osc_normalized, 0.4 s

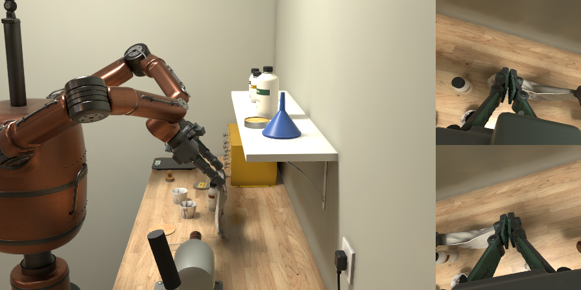R 673 -139 231, 68 0 -73, 0 -100 0, 1. L 672 25 231, 68 0 -73, 0 -100 0, 2. Camera 649 -1678 811, 1 96 -28, 100 -2 -1

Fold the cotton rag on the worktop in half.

[-0.215, 0.001, 0.228, -0.001, -0.054, 0.008, 1.00, -0.214, -0.001, 0.224, -0.007, -0.049, -0.006, 0.92]
